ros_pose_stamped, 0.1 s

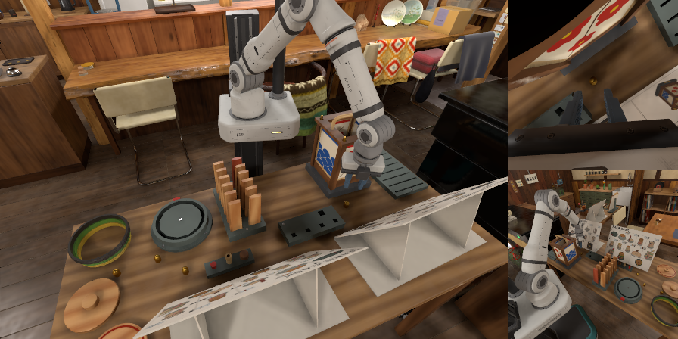R 500 315 112, -12 4 -99, 27 96 1, 32. Base. Camera 1044 -35 693, -74 4 -67, 7 100 -2
pose: {position: {x: 0.5002, y: 0.3146, z: 0.1123}, orientation: {x: -0.134, y: -0.989, z: -0.011, w: 0.063}}
gripper: {position: 0.0319}
base: {forward: 0.0000, left: 0.0000, turn_left: 0.000}

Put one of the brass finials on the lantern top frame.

pose: {position: {x: 0.5005, y: 0.3148, z: 0.0726}, orientation: {x: -0.136, y: -0.989, z: -0.013, w: 0.060}}
base: {forward: 0.0001, left: 0.0000, turn_left: 0.000}
